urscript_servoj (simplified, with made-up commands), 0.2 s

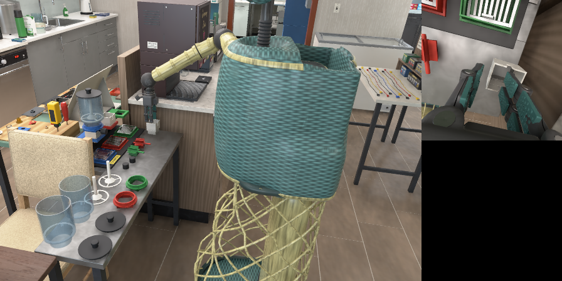R joints 113 76 37 93 -85 -60 21, 623 -670 112, -2 0 -100, -15 -99 0, 40. Torso joints 730. Base. Camera 126 1156 952, 6 -88 -46, -99 -9 4
servoj([1.9770, 1.3328, 0.6440, 1.6195, -1.4869, -1.0529, 0.3671])
rq_move(165)
set_torso([0.730])
set_base([0.000, 0.000, 0.0000])

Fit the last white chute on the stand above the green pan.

servoj([1.9742, 1.3309, 0.6382, 1.6233, -1.4969, -1.0453, 0.3809])
set_base([0.000, 0.000, -0.0006])
